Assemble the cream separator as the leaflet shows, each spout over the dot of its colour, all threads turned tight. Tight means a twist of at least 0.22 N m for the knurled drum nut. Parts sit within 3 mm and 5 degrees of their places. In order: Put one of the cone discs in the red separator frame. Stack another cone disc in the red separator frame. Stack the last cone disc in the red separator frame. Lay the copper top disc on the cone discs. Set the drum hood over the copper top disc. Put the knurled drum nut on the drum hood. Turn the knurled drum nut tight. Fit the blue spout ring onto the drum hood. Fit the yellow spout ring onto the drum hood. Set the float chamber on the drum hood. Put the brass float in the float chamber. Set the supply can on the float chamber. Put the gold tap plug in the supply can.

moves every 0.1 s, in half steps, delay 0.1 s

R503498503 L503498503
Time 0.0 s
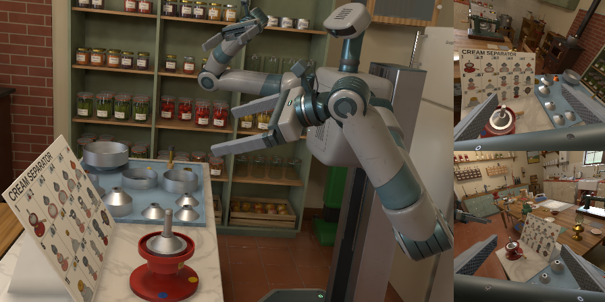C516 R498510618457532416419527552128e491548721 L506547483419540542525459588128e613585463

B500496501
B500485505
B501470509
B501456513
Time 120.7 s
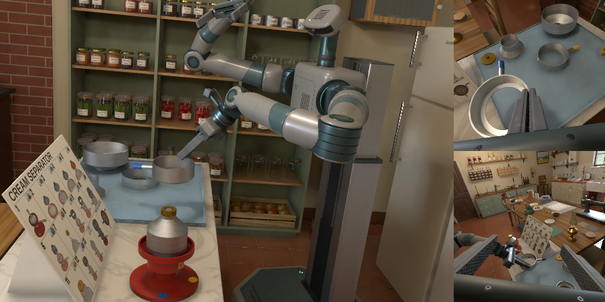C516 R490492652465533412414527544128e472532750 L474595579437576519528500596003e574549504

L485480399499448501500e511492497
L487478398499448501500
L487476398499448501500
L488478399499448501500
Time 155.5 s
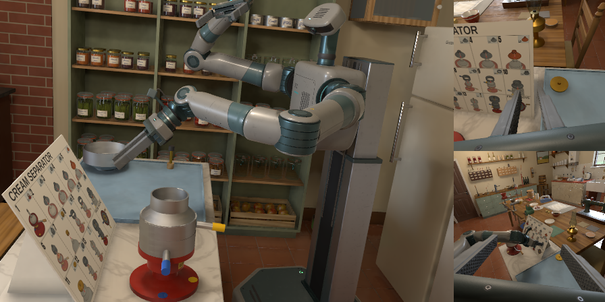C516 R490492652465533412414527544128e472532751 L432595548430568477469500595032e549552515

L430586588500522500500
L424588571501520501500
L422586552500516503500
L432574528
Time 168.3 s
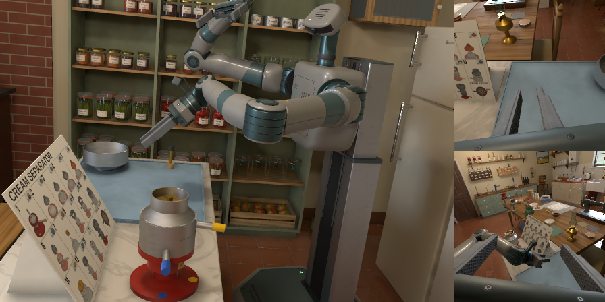C516 R490492652465533412414527544128e472532750 L442590594429568481475500597030e528549531

L449522645501522501500
L449524645501522501500
L450524644500524500500
L449526642500524500500
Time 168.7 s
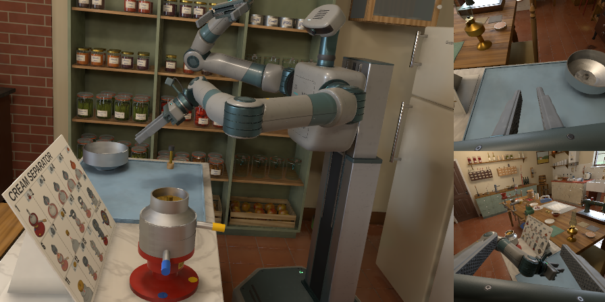C516 R490492652465533412414527544128e472532750 L433594617427568490486500599030e516552546

L449528642501524501500e442518598
L449528642500522503500
L452530642500522503500
L452530642501522501500
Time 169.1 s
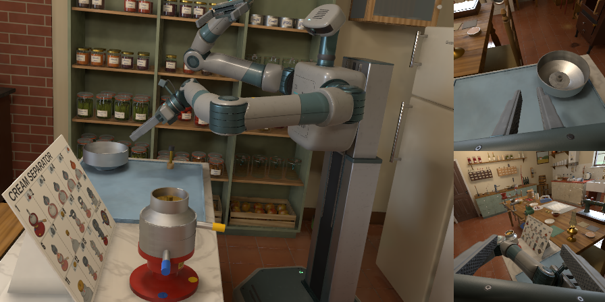C516 R490492652465532412414527544128e472532750 L425599640426568499499501600030e507554562

L450532641501524501500
L452532640501524501500e465522610
L452532637501522501500e472518606
L456530630501522501500
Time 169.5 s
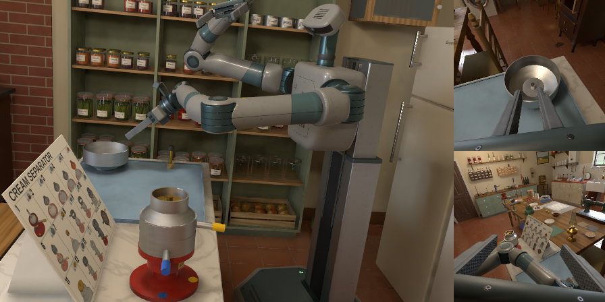C516 R490492652465532412414527544128e472532750 L417605662427568508511500599030e501558579

L462526610501518501500
L471520585501514501500
L483510551
hold
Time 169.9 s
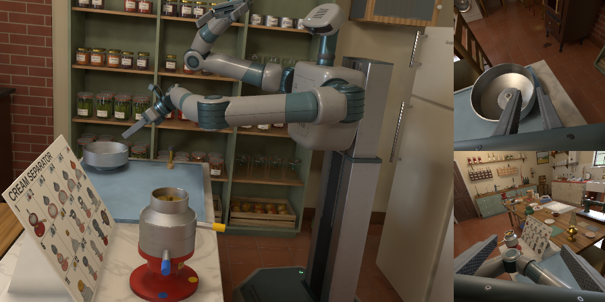C516 R490492653465532412414527544128e472532750 L411609678428568514519500598030e499560592

hold
hold
hold
hold
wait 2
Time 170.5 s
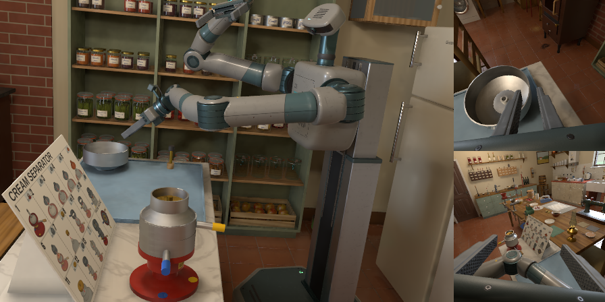C516 R490492653465532412414527544128e472532750 L411609679428567515520500598030e499560593

L503498494
hold
hold
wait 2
L489512503
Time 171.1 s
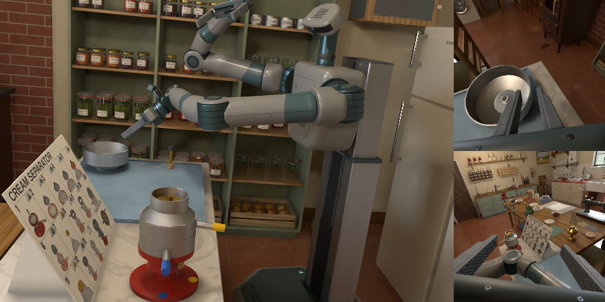C516 R490492652465532412414527544128e472532750 L411609678428567515520500598030e499560593

L473526504
L457540508
L450546509499502501500
L452544508
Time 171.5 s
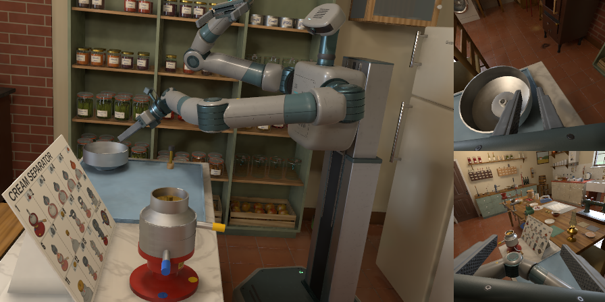C516 R490492652465532412414527544128e472532750 L406613679428568515520500598030e499562595

L460536508
L470528504
L479520504
L486512500
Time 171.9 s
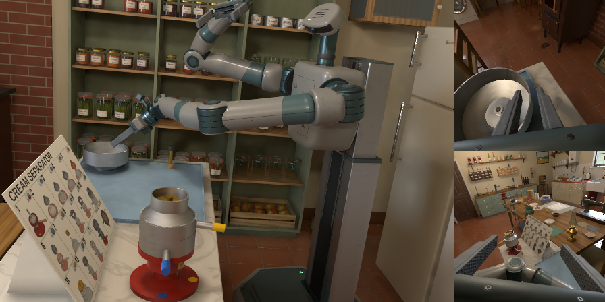C516 R490492652465532412414527544128e472532750 L399620681428567515521501598030e499566603

hold
hold
hold
hold
L503498500500500500470
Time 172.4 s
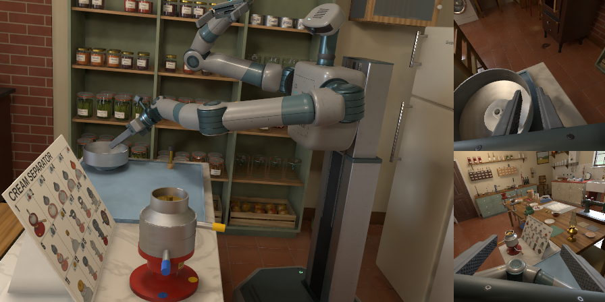C516 R490492652465532412414527544128e472532750 L398621681427567515521501598030e499567604

hold
hold
L503496497
L503484497
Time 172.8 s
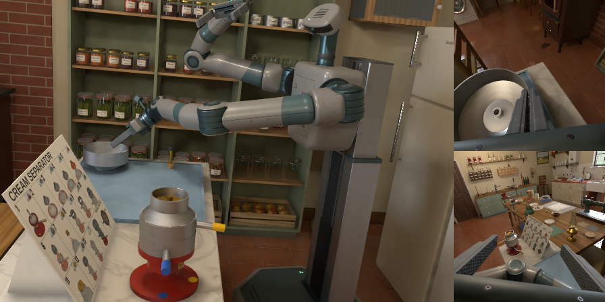C516 R490492653465532412414527544128e472532750 L398621681428567515521500598004e499567604

L503460497
L507428485500496500500
L515402463499494501500e493442462
L528398431499490501500
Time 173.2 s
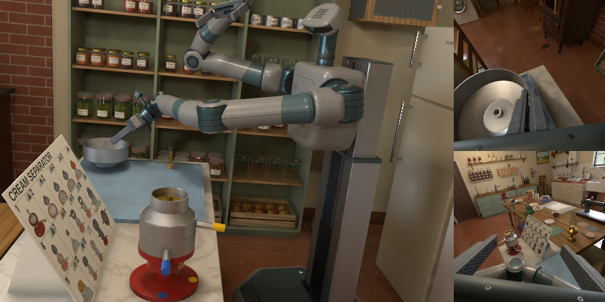C516 R490492653465532412414527544128e472532750 L398613679428568514519500598004e498562601

L535414396499484501500
L544434373500480500500
L547450359500478500500
L548458355500478500500e525476386
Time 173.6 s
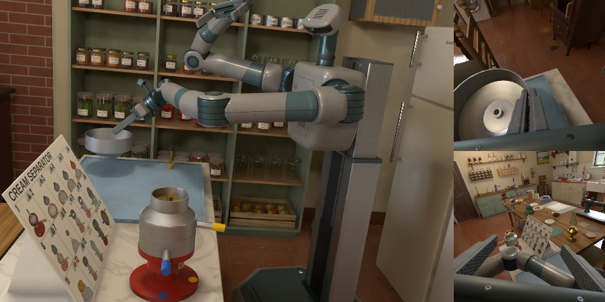C516 R490492652466532412414527544128e472532750 L404601662426567508510499600004e499556585

L550462353497478500500
L551462352497478500500
L551462352497476500500
L550462351499476501500
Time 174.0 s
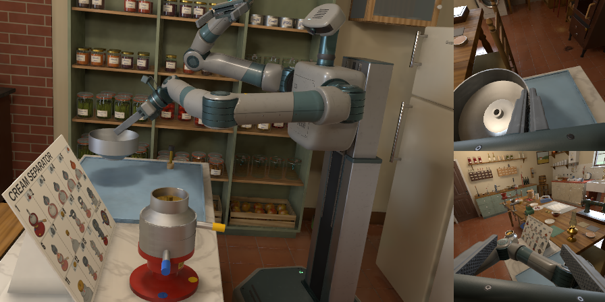C516 R490492652465532412414527544128e472532750 L412596639426567498498500600004e505552567

L550462351500476500500e548482400
L552464351499478499500e552478402
L552462351499476499500e556474403
L552464351497476500500e557476410
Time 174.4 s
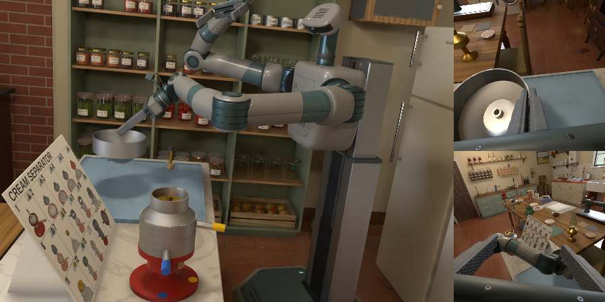C516 R490492652465532412414527544128e472532750 L419590616427567490485499599004e513549551

L551462352497476500500
L551462352497476500500
L552462353499476499500
L552462353497476500500e569482424
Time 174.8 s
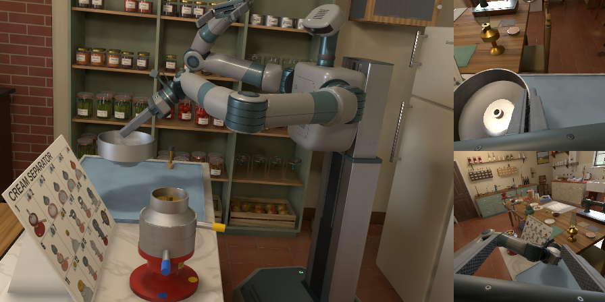C516 R490492652466532412414527544128e472532750 L427585593429567480472499596004e523546537

L552462353497478500500e574482424
Re500504500 L552462353497478500500e574480430
L552464356500476500500e576482434
L552464356500476500500e574486441
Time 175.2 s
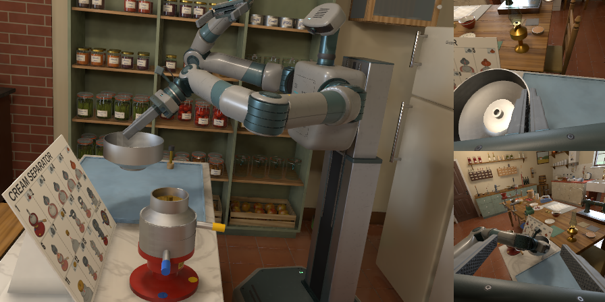C516 R490492652465532412414527544128e472532750 L435579570432567471461499592004e536543525

L552462356499476499500e578482443
L552462356497476500500
L554462358497476500500
L554460358497476500500
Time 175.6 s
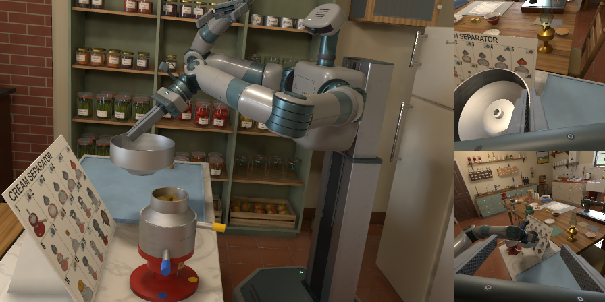C516 R490492652465533412414527544128e472532750 L443574547436567463449499586004e548541516

L554460358499478499500
L554462358499478499500e570490465
L554462358499476499500e570486468
L554462358497476500500e564484474
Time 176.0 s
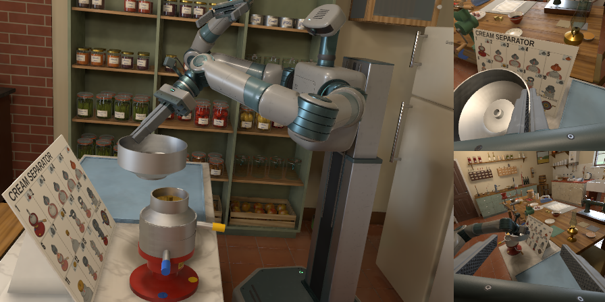C516 R490492652465533412414527544128e472532750 L451568524441568455439499579004e561539509

L554462361497476500500
L552464365497478500500
L548468375499480499500
L541482396499482499500
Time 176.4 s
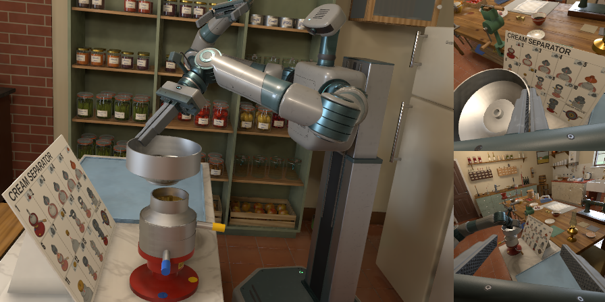C516 R490492652465533412414527544128e472532750 L459564502447568449430499571004e571538505

L530500425
L520510458497492500500
hold
L506502494
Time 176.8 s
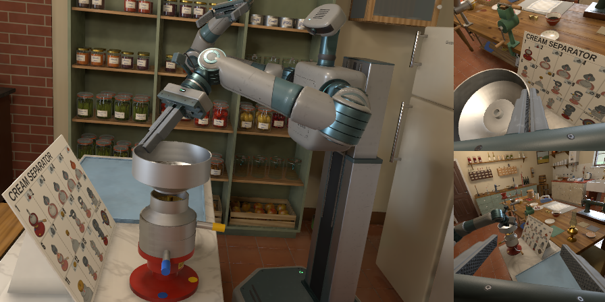C516 R490492652465533412414527544128e472532750 L462564492450567446426499567004e575539504

hold
hold
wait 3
L501494507
L501494510
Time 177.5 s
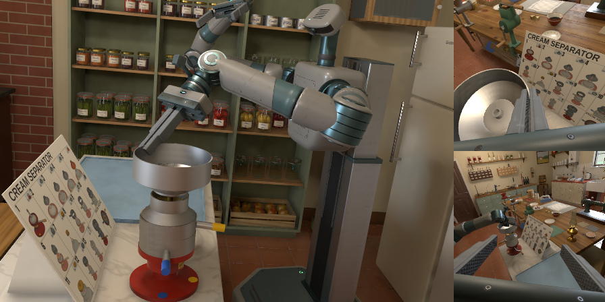C516 R490492652465533412414527544128e472532750 L462565491450567445426499567004e575539504

hold
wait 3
L501496501
L501500501497500497500
L500506500
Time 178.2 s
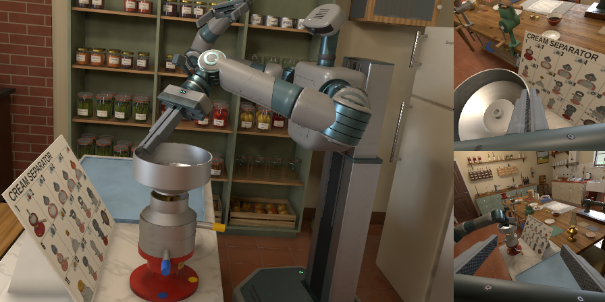C516 R490492652465533412414527544128e472532750 L462565492450567445426499567004e575539504

L500508500
L501510501
L501510501
L503510503
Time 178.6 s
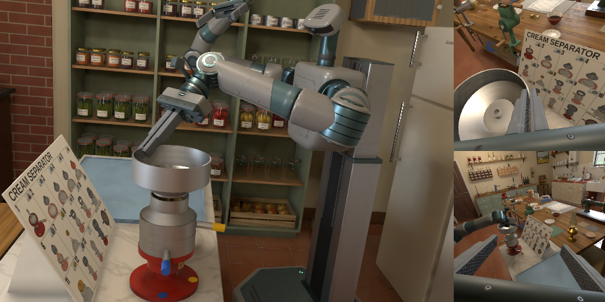C516 R490492652465533412414527544128e472532750 L462567492451567445426500567004e575540504

L503510503
L503508503
L503506503
hold
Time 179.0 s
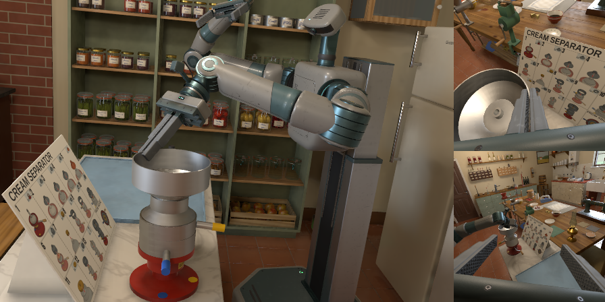C516 R490492652465533412414527544128e472532750 L462569492451567445426500567004e575541504

hold
hold
L503498503500500500518
hold
hold
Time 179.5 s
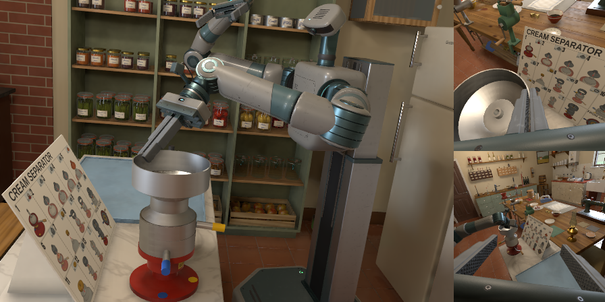C516 R490492652465533412414527544128e472532750 L462569492451567445426500567012e575541504

hold
L500492503
L500472503
L501448504e486476506
L503424509
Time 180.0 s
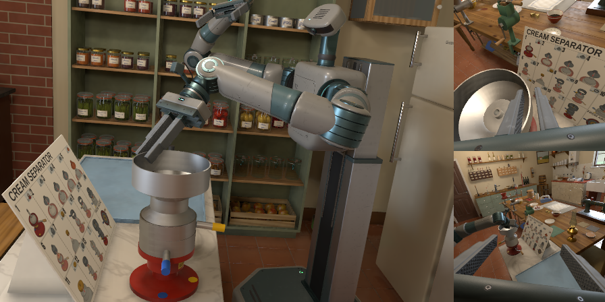C516 R490492652465533412414527544128e472532750 L462568492451568445426500567022e574540504

L503420525500504500524
L502446565501512499500
L502480605501520499500
L503512634501526499500
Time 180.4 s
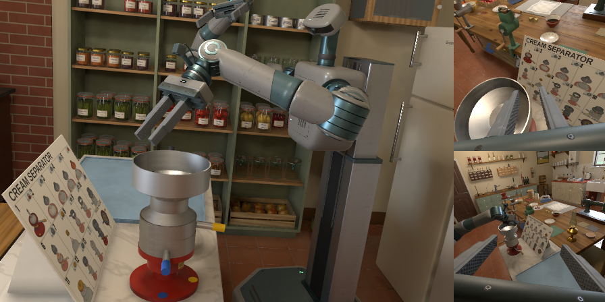C516 R490492652465533412414527544128e472532750 L462558497449568447428500569046e573536505

L503528646500528500500e483504505
L503536649500528497500
L504538650500528497500
L504538650500528497500
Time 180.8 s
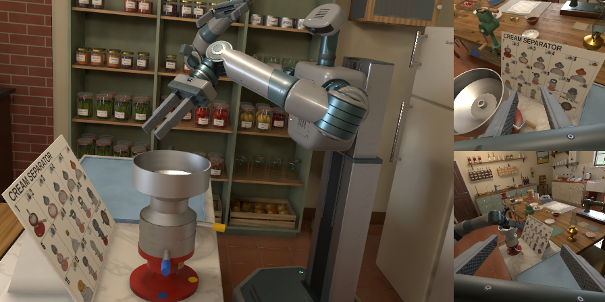C516 R490492652465533412414527544128e472532750 L462562519442568455439501579046e570537506

L504538650501530499500
L503538651501530499500e452504519
L504538650503530497500
L506538651503528497500
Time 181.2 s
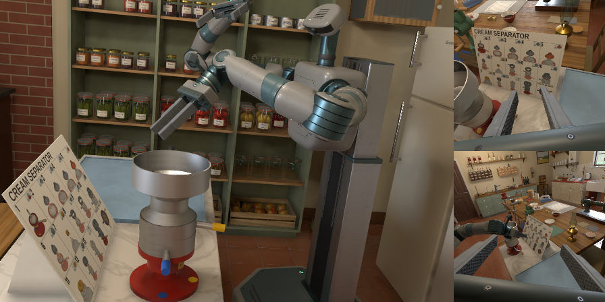C516 R490492652465533412414527544128e472532750 L462567540437568463450501587046e565538507

L506538651503528497500
L506538651501528499500
L504538650500530497500e425514537
L506538649500530497500e422514543
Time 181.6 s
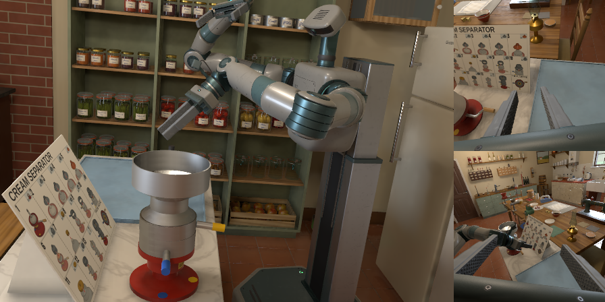C516 R490492652465533412414527544128e472532750 L463574566433569475466501594046e552540514

L507538650500530497500e420512547
L507538650501530499500e419516554
L507538650501528499500e416520560
L507538650501528499500e414522567
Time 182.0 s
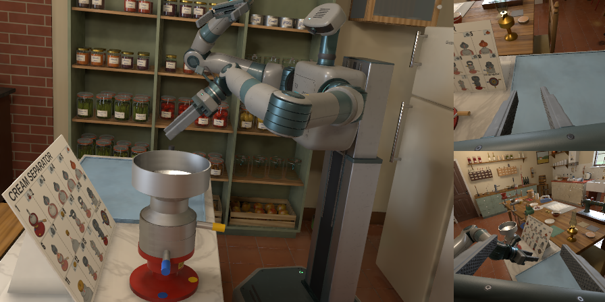C516 R490492652465533412414527544128e472532750 L463581590430570486482501598046e539542522

L507538650501528499500e414526573
L507536650501530499500e417524578
L507536650501530499500e421526583
L508538649501530499500e426526584
